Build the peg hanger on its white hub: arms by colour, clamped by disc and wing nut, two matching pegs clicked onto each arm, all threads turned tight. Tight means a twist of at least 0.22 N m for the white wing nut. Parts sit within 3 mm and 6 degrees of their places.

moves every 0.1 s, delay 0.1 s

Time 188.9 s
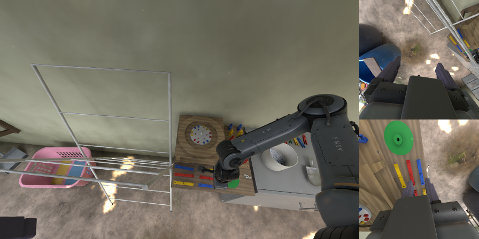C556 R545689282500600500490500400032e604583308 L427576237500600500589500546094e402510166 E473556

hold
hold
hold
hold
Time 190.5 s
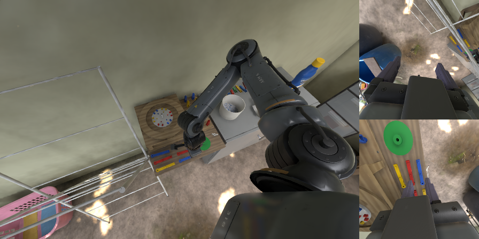C562 R516687297500600500537500407032e556581349 L433574203500600500558500582094e443508129 E445562

hold
R499507504
R498516508500501500500
R497525512500502500500
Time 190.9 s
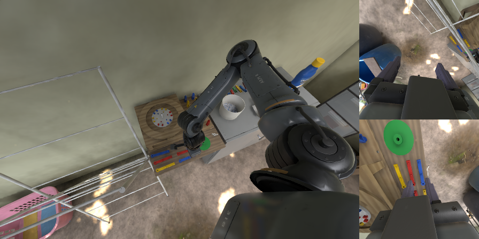C562 R516689299500600500537500407032e556581349 L433574203500600500558500582094e443508129 E445562

R495530514500503500500
R495529514500503500500
R496524512500502500500
R497516508
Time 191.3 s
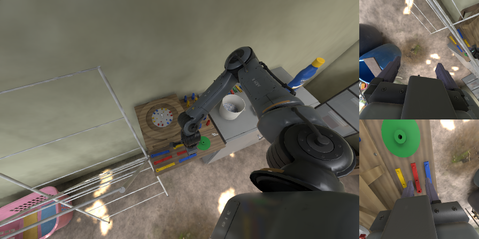C562 R514701304500600500533500406032e556586348 L433574203500600500558500582094e443508129 E445562

R498509504500501501500
R499504502
hold
hold
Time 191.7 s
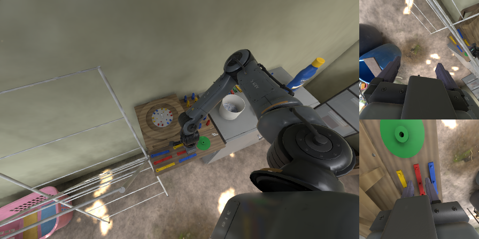C562 R513705306500600500532500405032e556589347 L433574203500600500558500582094e443508129 E445562

hold
R500509500
R500518500
R500515499500499500500
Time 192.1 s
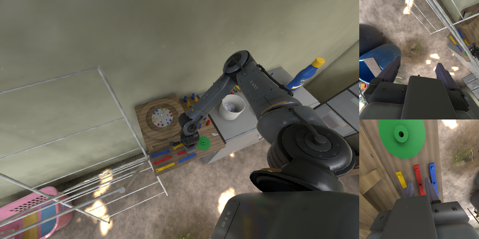C562 R513708306500600500532500405032e556589347 L433574203500600500558500582094e443508129 E445562

R500508500500499500468
R500503501500500500500
hold
hold
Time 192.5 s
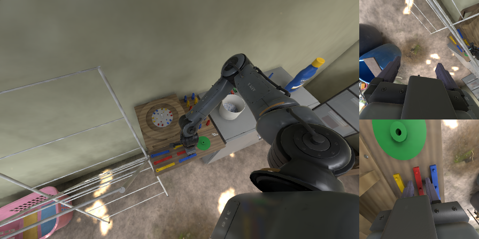C562 R513711306500600500533500406032e554592346 L433574203500600500558500582094e443508129 E445562

hold
R500500500
R500499500
R500494500
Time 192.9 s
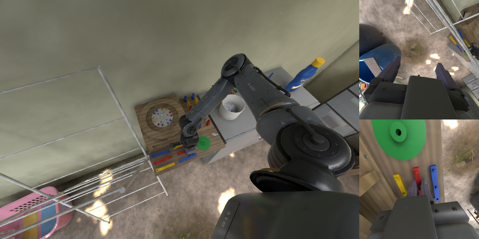C562 R513711306500600500533500406013e554592346 L433574203500600500558500582094e443508129 E445562

R500487500e500491502
R500477499
R501468499
R500457503
